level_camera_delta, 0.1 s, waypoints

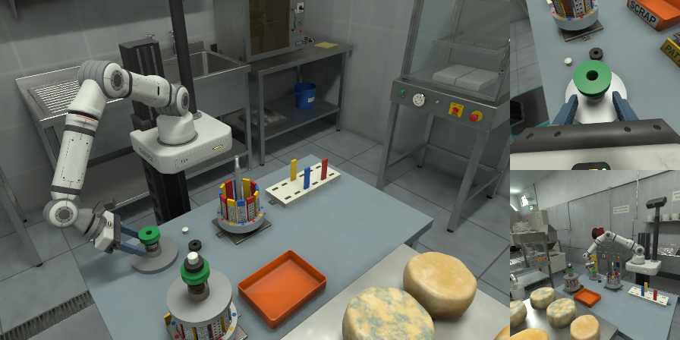R -353 715 744, 67 70 22, 31 0 -95, 60. Base. Camera 777, -2 54 84, 100 4 0

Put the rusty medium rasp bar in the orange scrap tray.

R475474495500501501500 B500500500
